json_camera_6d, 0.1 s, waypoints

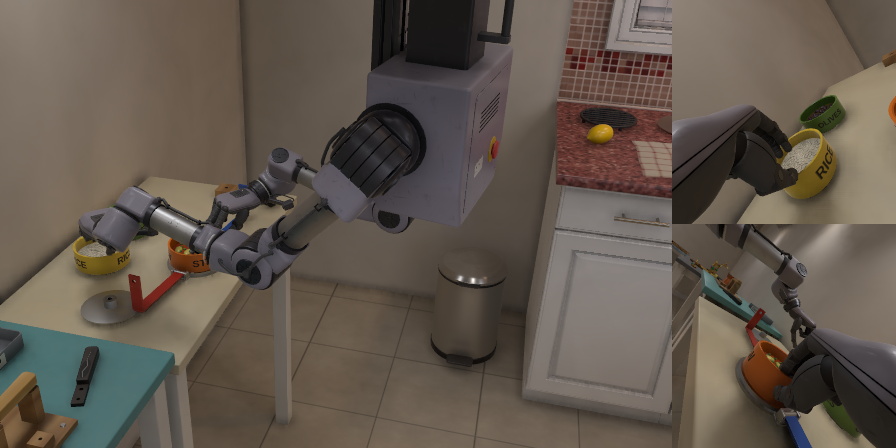R -284 36 1790, -45 88 11, -65 -24 -72, 4, tips 15 37 123, 21 57 126, 5 56 126, -12 42 56, -28 39 51. L -520 45 1679, -25 59 77, 44 77 -46, 23, tips 15 -28 124, 22 -66 126, 5 -66 125, -11 -40 66, -27 -38 59. Base. Camera 932, 2 -88 -48
{"right": {"position": [-0.284, 0.036, 1.790], "rotation": [0.613, 0.402, -0.680, -0.647, -0.238, -0.724], "gripper": 0.004, "thumb": [0.015, 0.037, 0.123], "index": [0.021, 0.057, 0.126], "middle": [0.005, 0.056, 0.126], "ring": [-0.012, 0.042, 0.056], "little": [-0.028, 0.039, 0.051]}, "left": {"position": [-0.520, 0.045, 1.679], "rotation": [0.863, -0.225, 0.453, 0.441, 0.773, -0.455], "gripper": 0.023, "thumb": [0.015, -0.028, 0.124], "index": [0.022, -0.066, 0.126], "middle": [0.005, -0.066, 0.125], "ring": [-0.011, -0.040, 0.066], "little": [-0.027, -0.038, 0.059]}, "base": [0.000, 0.000, 0.000]}

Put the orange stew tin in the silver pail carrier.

{"right": {"position": [-0.283, 0.036, 1.790], "rotation": [0.613, 0.399, -0.682, -0.644, -0.247, -0.724], "gripper": 0.024, "thumb": [0.015, 0.026, 0.124], "index": [0.022, 0.067, 0.125], "middle": [0.005, 0.068, 0.125], "ring": [-0.012, 0.041, 0.062], "little": [-0.028, 0.038, 0.055]}, "left": {"position": [-0.520, 0.045, 1.679], "rotation": [0.863, -0.225, 0.453, 0.441, 0.773, -0.455], "gripper": 0.024, "thumb": [0.015, -0.028, 0.124], "index": [0.022, -0.066, 0.126], "middle": [0.005, -0.065, 0.125], "ring": [-0.011, -0.040, 0.066], "little": [-0.027, -0.038, 0.059]}, "base": [0.000, 0.000, 0.000]}
